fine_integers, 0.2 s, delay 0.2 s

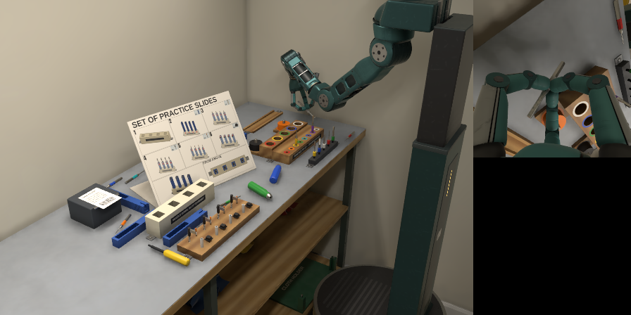R 484 -226 69, -39 1 -92, -45 87 19, 3, tips 0 -12 137, 4 2 136, -11 6 137. Base. Camera -468 1647 922, 51 -72 -46, -82 -57 -2
48407,-22598,6910,6931,-26663,-1497,316,0,-1223,13684,419,242,13648,-1089,629,13698,0,0,0

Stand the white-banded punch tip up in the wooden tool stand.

48359,-22589,7316,6930,-26639,-1512,0,0,-923,13484,219,142,13448,-789,429,13498,10,0,0
